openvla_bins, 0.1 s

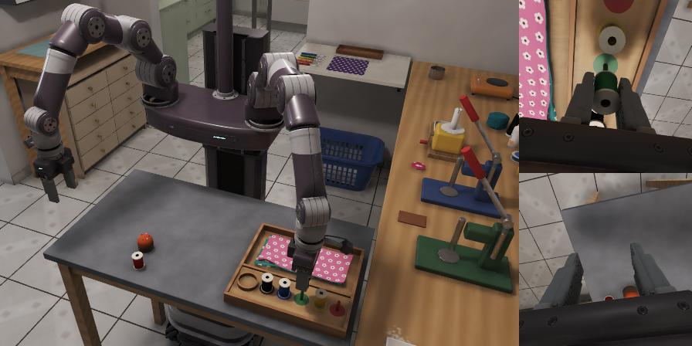R -559 51 1238, -2 82 57, 35 -53 77, 60. L 110 267 1086, -4 82 57, -35 52 -78, 29. Base. Camera 1783, 3 -82 -57

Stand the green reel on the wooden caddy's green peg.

128 128 128 128 128 128 162 127 133 131 128 128 128 66 128 128 128
